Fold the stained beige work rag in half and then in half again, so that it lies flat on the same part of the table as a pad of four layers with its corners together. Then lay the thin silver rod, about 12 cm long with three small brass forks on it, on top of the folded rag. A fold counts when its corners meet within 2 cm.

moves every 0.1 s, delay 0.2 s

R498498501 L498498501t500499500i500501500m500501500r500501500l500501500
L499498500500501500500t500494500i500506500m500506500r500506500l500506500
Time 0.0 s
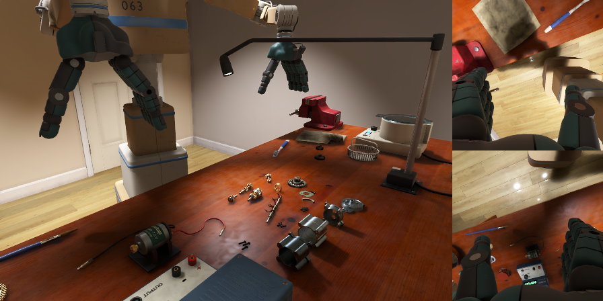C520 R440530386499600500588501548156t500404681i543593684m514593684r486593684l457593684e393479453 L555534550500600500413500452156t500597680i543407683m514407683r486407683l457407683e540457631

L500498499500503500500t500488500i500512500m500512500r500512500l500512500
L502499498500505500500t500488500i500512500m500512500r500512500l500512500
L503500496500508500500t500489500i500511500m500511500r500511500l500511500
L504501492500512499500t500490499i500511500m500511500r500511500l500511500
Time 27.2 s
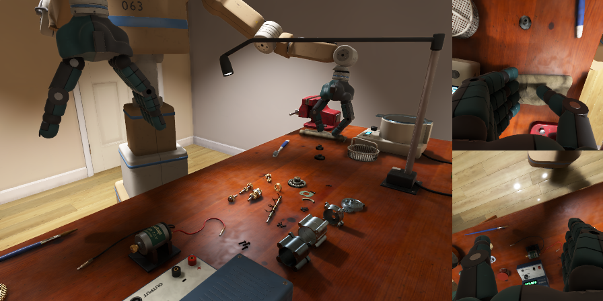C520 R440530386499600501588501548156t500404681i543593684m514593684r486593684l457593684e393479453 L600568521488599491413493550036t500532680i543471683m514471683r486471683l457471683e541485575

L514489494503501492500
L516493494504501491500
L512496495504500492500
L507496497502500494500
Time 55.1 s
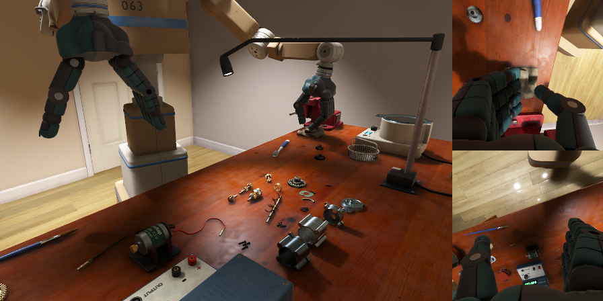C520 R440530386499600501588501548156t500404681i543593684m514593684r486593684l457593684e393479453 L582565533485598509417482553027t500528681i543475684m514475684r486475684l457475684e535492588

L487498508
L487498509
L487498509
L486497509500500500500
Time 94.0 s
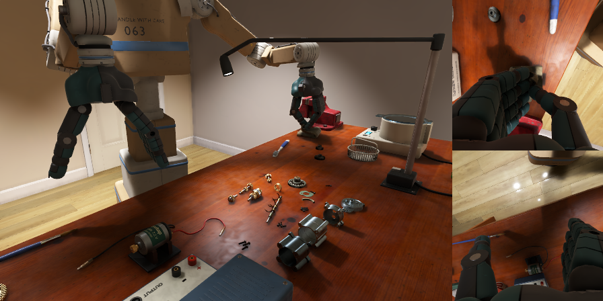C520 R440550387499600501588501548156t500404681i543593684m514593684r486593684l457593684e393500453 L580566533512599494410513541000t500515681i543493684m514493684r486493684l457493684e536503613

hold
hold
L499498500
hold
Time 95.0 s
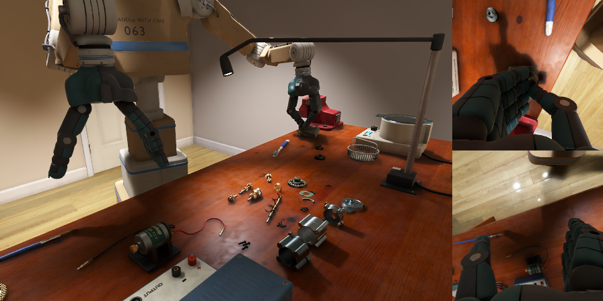C520 R440550386499600500588501548156t500404681i543593684m514593684r486593684l457593684e393500453 L578565533512599494409514540000t500515681i543491684m514491684r486491684l457491684e536503614

Lt500507500
Lm500494501
hold
Li500499500m500499500r500499500l500499500
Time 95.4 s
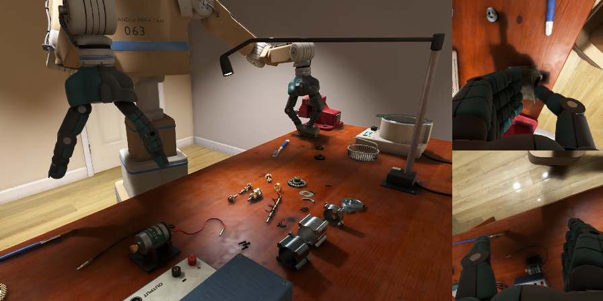C520 R440550386499600501588501548156t500404681i543593684m514593684r486593684l457593684e393500453 L578565533512599494409514540026t500528680i543476683m514476683r486476683l457476683e536503614

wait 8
L497498502t500502500i500498500m500498500r500498500l500498500
L495497503
L493497504
L491496505
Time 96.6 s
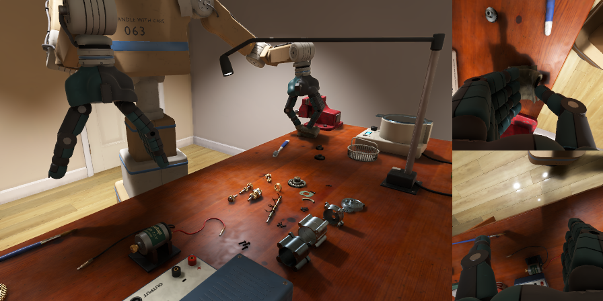C520 R440550386499600501588501548156t500404681i543593684m514593684r486593684l457593684e393500453 L577565534512599494409513540031t500530680i543473684m514473684r486473684l457473684e536503614

L491495505
L493493505
L496489505500500499500
L498485504
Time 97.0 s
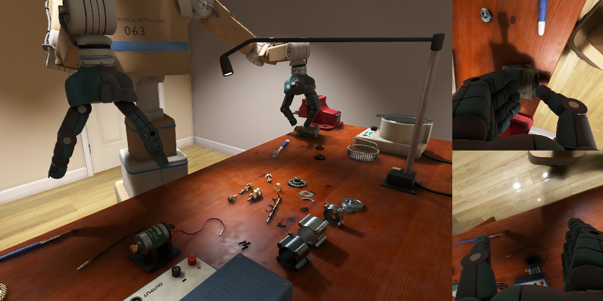C520 R440550387499600501588501548156t500404681i543593684m514593684r486593684l457593684e393500453 L574564535513599494409514540033t500531680i543472684m514472684r486472684l457472684e535502617

L500485503
L500489502
L500494501
hold
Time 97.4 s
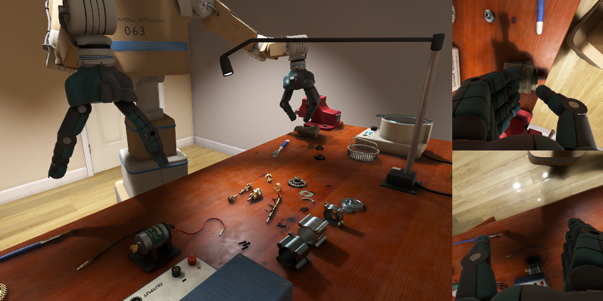C520 R440550386499600500588501548156t500404681i543593684m514593684r486593684l457593684e393500453 L574559537513599494410515540033t500531680i543472684m514472684r486472684l457472684e538497620

L499497501
hold
L498498502t500503500i500498500m500498500r500498500l500498500
L498501503499500498500i500497500m500497500r500497500l500497500
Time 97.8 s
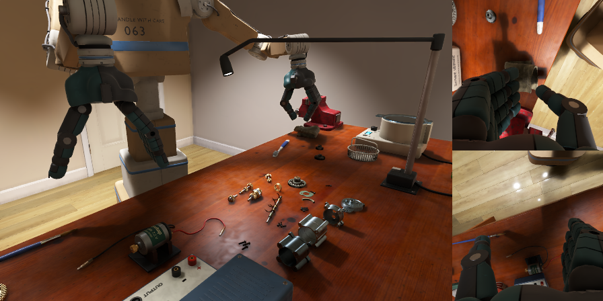C520 R440550386499600500588501548156t500404681i543593684m514593684r486593684l457593684e393500453 L574558537513599494410514540033t500531680i543472684m514472684r486472684l457472684e538495620

L497503505498500495500t500503500
L494505508496500491500
L492507511495500488500
L492509511494500487500
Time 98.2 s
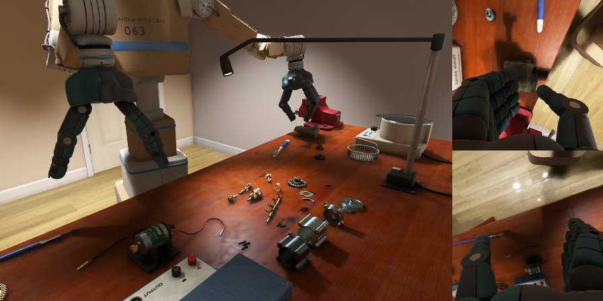C520 R440550386499600501588501548156t500404681i543593684m514593684r486593684l457593684e393500453 L573560538518598492410520540038t500533680i543469684m514469684r486469684l457469684e537495622

L493510508494500487500
L496511504494500488500
L498511502495500489500
L500508501497500493500
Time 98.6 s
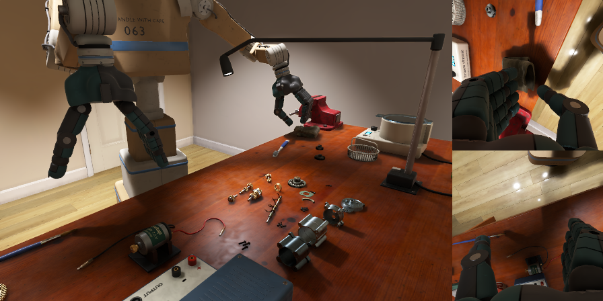C520 R439550387499600501588501548156t500404681i543593684m514593684r486593684l457593684e393500453 L571565541537592484416540537039t500534681i543469684m514469684r486469684l457469684e529498632

L502503500498500496500
L504500500
L504499500
L504498499
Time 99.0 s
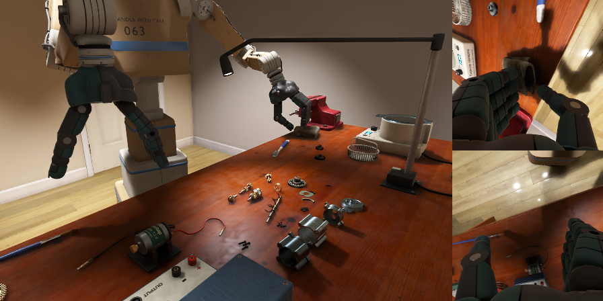C520 R440550386499600501588501548156t500404681i543593684m514593684r486593684l457593684e393500452 L572568541545587480421550535039t500534681i543469684m514469684r486469684l457469684e520505635

L503498500
L503498500
L504498500
L503498499
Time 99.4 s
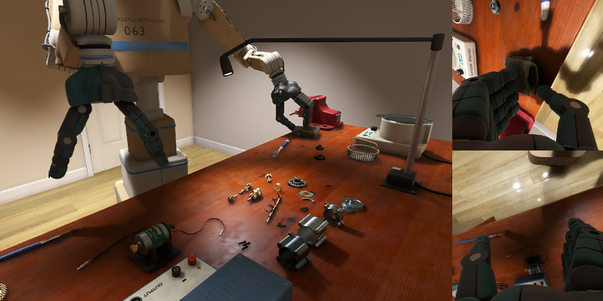C520 R440550386499600500588501548156t500404681i543593684m514593684r486593684l457593684e393500453 L574568541545587480421550535039t500534681i543469684m514469684r486469684l457469684e521505635

L501498499
L500498500
hold
L499498501
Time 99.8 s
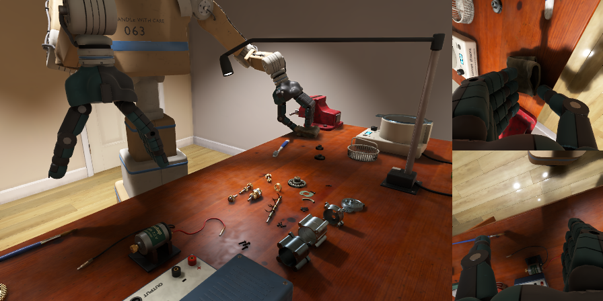C520 R440550386499600500588501548156t500404681i543593684m514593684r486593684l457593684e393500453 L576569540545587480421550535039t500534681i543469684m514469684r486469684l457469684e522505634

hold
L498498501
L495497501
L492496500
L489496497
L487496494
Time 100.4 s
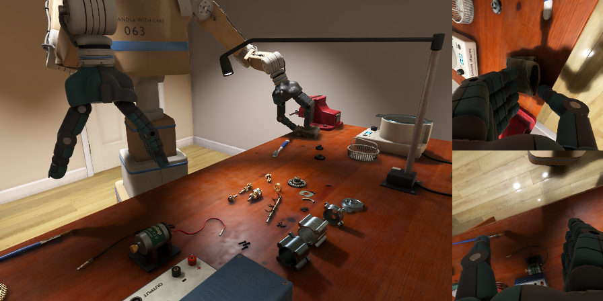C520 R440550386499600500588501548156t500404681i543593684m514593684r486593684l457593684e393500453 L575568541545587480421550535039t500534681i543469684m514469684r486469684l457469684e522505634

L487495488
L489495484
L491496484
L493496485
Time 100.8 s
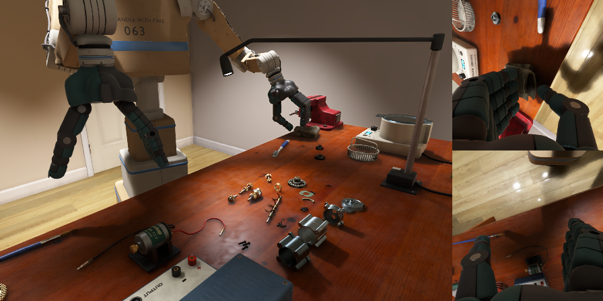C520 R439550386499600500588501548156t500404681i543593684m514593684r486593684l457593684e393500453 L569567535546587480421550535039t500534681i543469684m514469684r486469684l457469684e518512630

L498497490
L502498495
L504498497
L504498497
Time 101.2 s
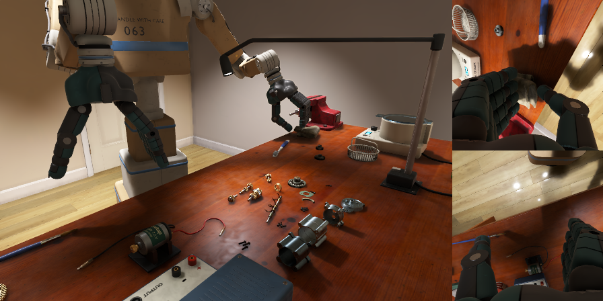C520 R440550386499600500588501548156t500404681i543593684m514593684r486593684l457593684e393500453 L568566531545587480421550535039t500534681i543469684m514469684r486469684l457469684e516517624

L504498497
L504498498
L503498498
L502498499
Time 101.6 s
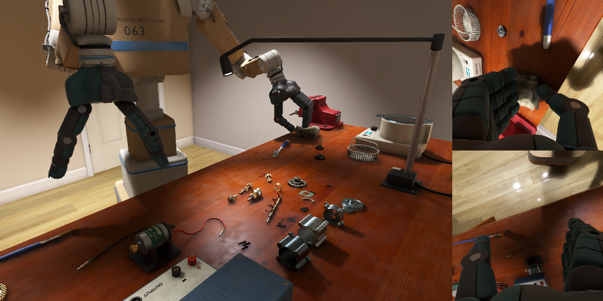C520 R440550386499600500588501548156t500404681i543593684m514593684r486593684l457593684e393500453 L570566529545587480421550535039t500534681i543469684m514469684r486469684l457469684e517517623

hold
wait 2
L500498500
L501499499
L502499499500501499500
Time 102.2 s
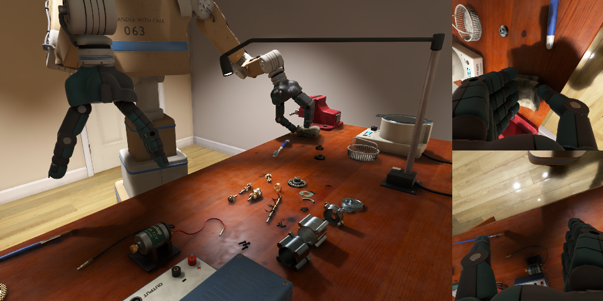C520 R440550386499600500588501548156t500404681i543593684m514593684r486593684l457593684e393500453 L572566529545587480421550535039t500534681i543469684m514469684r486469684l457469684e518517622

L503498499
L502498499
L501498499
hold
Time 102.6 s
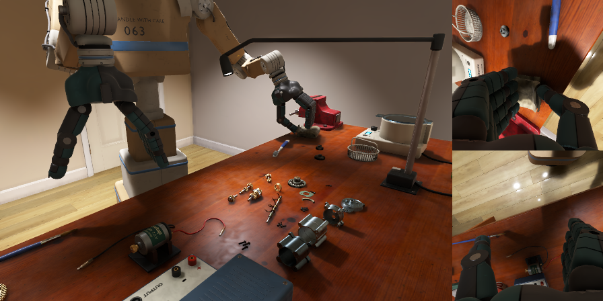C520 R440550386499600500588501548156t500404681i543593684m514593684r486593684l457593684e393500453 L573567528546586480421550536039t500534681i543469684m514469684r486469684l457469684e518517621

hold
hold
L496496503
L492494505
L490493508501500502500
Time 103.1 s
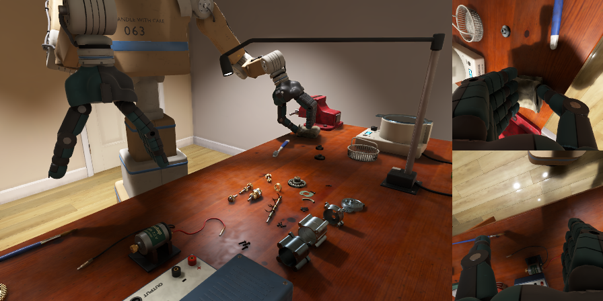C520 R440550386499600500588501548156t500404681i543593684m514593684r486593684l457593684e393500453 L573567528546586479421550536039t500534681i543469684m514469684r486469684l457469684e518517621

L491493509503500506500
L496495507505500510500
L501496505506501513500
L503496505507501514500
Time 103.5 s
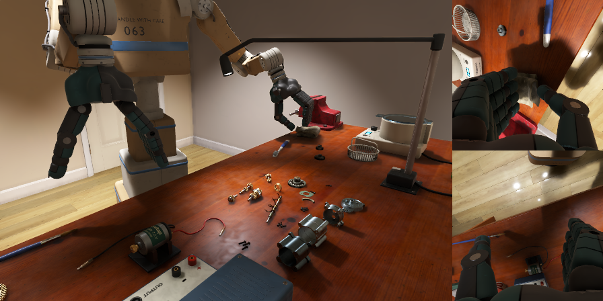C520 R439550387499600501588501548156t500404681i543593684m514593684r486593684l457593684e393500453 L570565531542589481419546537039t500534681i543469684m514469684r486469684l457469684e521514624

L503496506507501514500
L502497506507501515500
L501498506506501515500
L501501505506501514500
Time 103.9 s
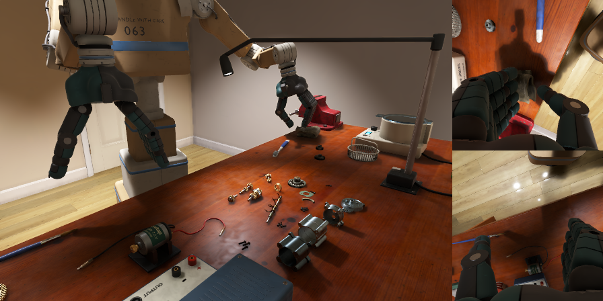C520 R440550386499600500588501548156t500404681i543593684m514593684r486593684l457593684e393500453 L571564533520598491412522542039t500534681i543469684m514469684r486469684l457469684e533505618

L500504506506500513500
L498504505505500509500
L496504504503500505500
L494503504502500503500
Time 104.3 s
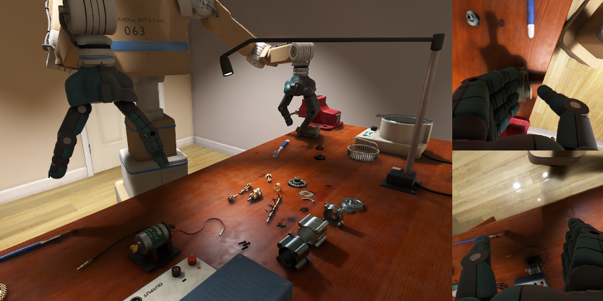C520 R440550386499600500588501548156t500404681i543593684m514593684r486593684l457593684e393500453 L571566536501600499410501544039t500534681i543469684m514469684r486469684l457469684e536504612

L494504505501500502500
L495504503501500501500
L496504502
L497502501
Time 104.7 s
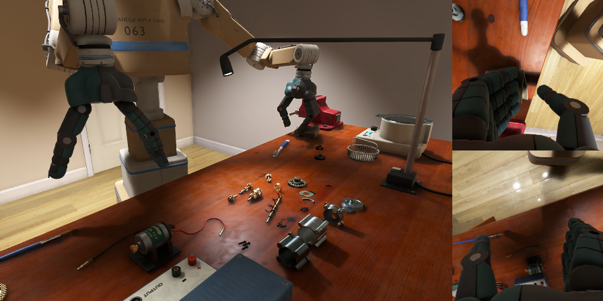C520 R439550386499600500588501548156t500404681i543593684m514593684r486593684l457593684e393500453 L569569537494600503410493544039t500534681i543469684m514469684r486469684l457469684e535506610

L497501502
L498499502
L499496501
L500488500
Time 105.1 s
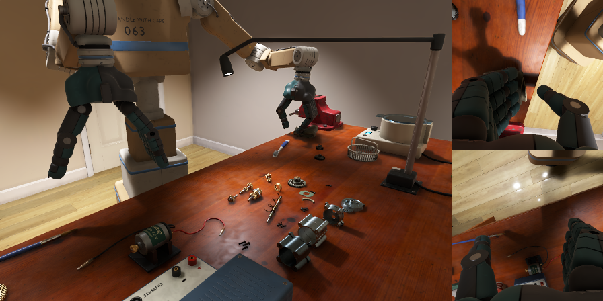C520 R440550386499600501588501548156t500404681i543593684m514593684r486593684l457593684e393500453 L568570538494600503410493544039t500534681i543469684m514469684r486469684l457469684e535507610

L501480499499500499500
L507477496498500497500
L513478494497500495500
L514482493497500494500
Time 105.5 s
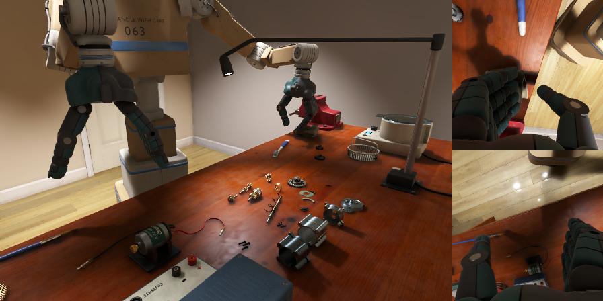C520 R440550386499600501588501548156t500404681i543593684m514593684r486593684l457593684e393500453 L569565537495600502410495544039t500534681i543469684m514469684r486469684l457469684e538502611

L511487494498500495500
L506493497499500497500
hold
L499498501
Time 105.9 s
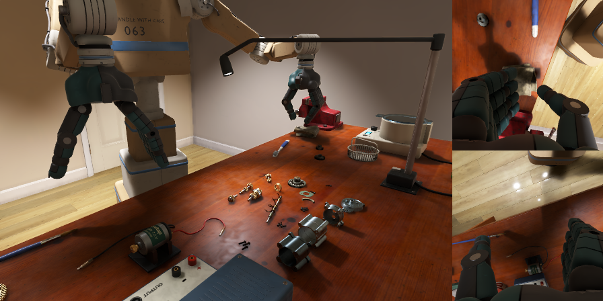C520 R440550386499600501588501548156t500404681i543593684m514593684r486593684l457593684e393500453 L575559534502600499410502544039t500534681i543469684m514469684r486469684l457469684e540499611

hold
L499498500
L503502499501500502500
L507508497502500505500
L507512496502500506500
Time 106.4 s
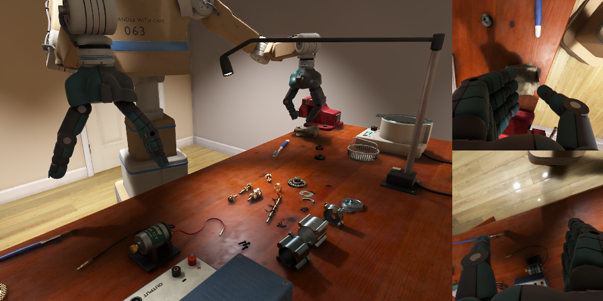C520 R439550387499600500588501548156t500404681i543593684m514593684r486593684l457593684e393500453 L576559534502600500410502544039t500534681i543469684m514469684r486469684l457469684e540500610

L506514496502500505500
L503512498502500503500
L500510500
L498509501
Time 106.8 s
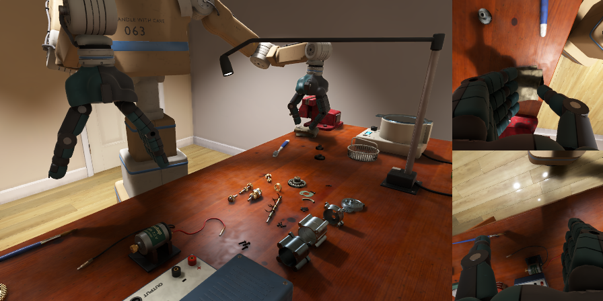C520 R440550386499600500588501548156t500404681i543593684m514593684r486593684l457593684e393500453 L579565532494600502410493544039t500534681i543469684m514469684r486469684l457469684e540504603

L498508501
L499505501
L500502500
L499499501
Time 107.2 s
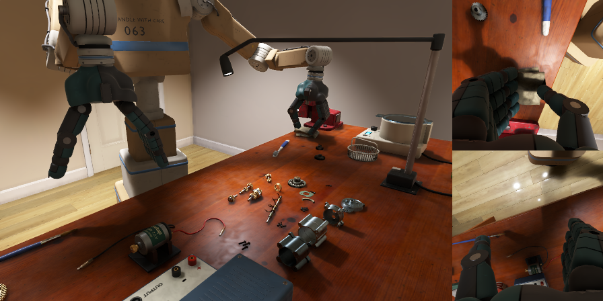C520 R439550387499600500588501548156t500404681i543593684m514593684r486593684l457593684e393500453 L579570532494600503410493544039t500534681i543469684m514469684r486469684l457469684e538507600

L499497501
L499490501m500499500r500499500
L498484501499500499500l500499500
L496482504498499497500
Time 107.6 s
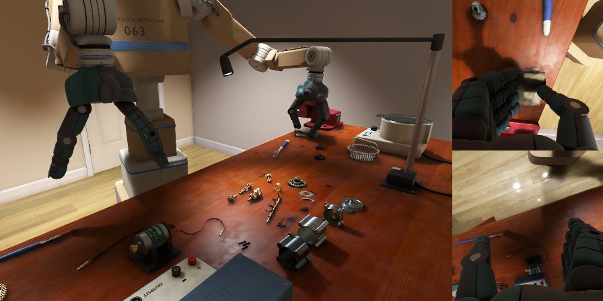C520 R440550386499600501588501548156t500404681i543593684m514593684r486593684l457593684e393500453 L579569532494600503410493544039t500534681i543469684m514469684r486469684l457469684e538507600

L494485508497499494500
L491490511496500490500
L489495515494499488500
L487497516493499487500
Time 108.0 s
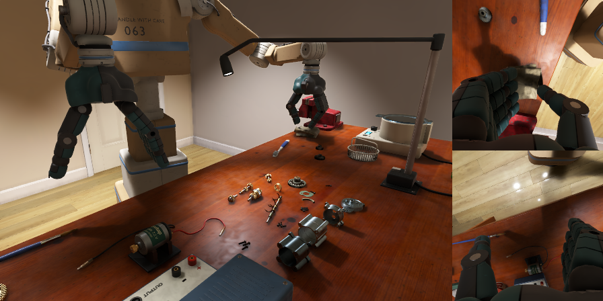C520 R440550386499600501588501548156t500404681i543593684m514593684r486593684l457593684e393500453 L577563535504600499410504543040t500534681i543469684m514469684r486469684l457469684e538502611

L488498515494499487500
L490498511495499490500
L492498508496500493500
hold
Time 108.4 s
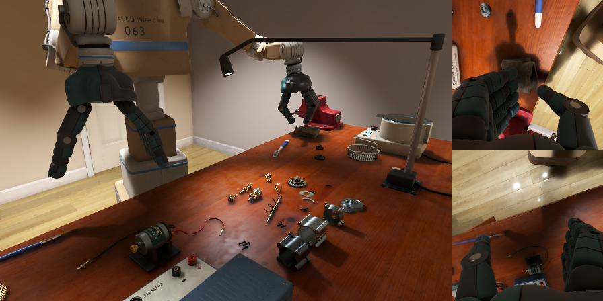C520 R439550387499600501588501548156t500404681i543593684m514593684r486593684l457593684e393500452 L573563540522597490412524540040t500534681i543469684m514469684r486469684l457469684e534495627

hold
L499498501500500500500
hold
hold
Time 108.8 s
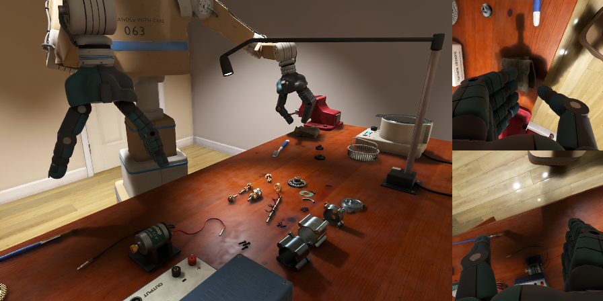C520 R440550386499600501588501548156t500404681i543593684m514593684r486593684l457593684e393500452 L572563541525596488413528540040t500534681i543469684m514469684r486469684l457469684e534494629

L498501500499500498500
L497506498498500495500
L496510497497500493500
L496511498496500492500
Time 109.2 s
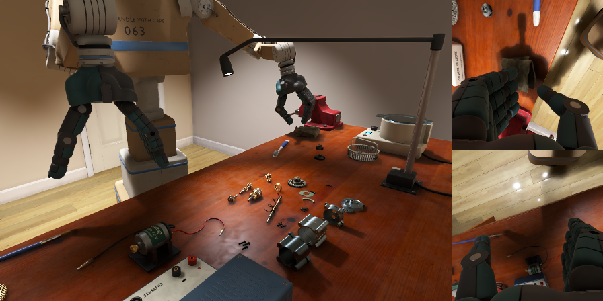C520 R440550387499600501588501548156t500404681i543593684m514593684r486593684l457593684e393500453 L572565541529595487414532540040t500534681i543469684m514469684r486469684l457469684e531497630

L499507499497500494500
L502503500499500497500
L504501500
L505499501
